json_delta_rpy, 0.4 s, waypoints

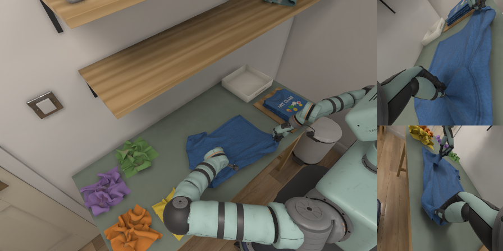R 351 -154 833, -10 0 -99, 74 67 -8, 0, tips 18 49 100, 13 53 104, 4 37 100. L 457 144 839, 0 0 -100, -70 71 0, 0, tips 9 -40 103, 19 -41 105, 3 -40 104. Base. Camera 127 509 1720, 52 -35 -78, -63 -78 -7

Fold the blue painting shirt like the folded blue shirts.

{"right": {"position": {"x": 22.7, "y": 0.9, "z": 3.2}, "rotation": {"roll": -0.5, "pitch": 6.3, "yaw": -2.9}, "thumb": {"thumb_x": -0.7, "thumb_y": 19.9, "thumb_z": -15.4}, "index": {"index_x": 3.4, "index_y": -20.1, "index_z": -8.4}, "middle": {"middle_x": 0.8, "middle_y": -0.9, "middle_z": -0.9}}, "left": {"position": {"x": 22.4, "y": 4.4, "z": -0.8}, "rotation": {"roll": -1.0, "pitch": -0.7, "yaw": 3.2}, "thumb": {"thumb_x": 8.8, "thumb_y": -31.2, "thumb_z": -20.7}, "index": {"index_x": -3.4, "index_y": 22.3, "index_z": -12.8}, "middle": {"middle_x": 2.0, "middle_y": 9.7, "middle_z": -5.8}}, "base": {"forward": 0.1, "left": 0.0, "turn_left": 0.0}}
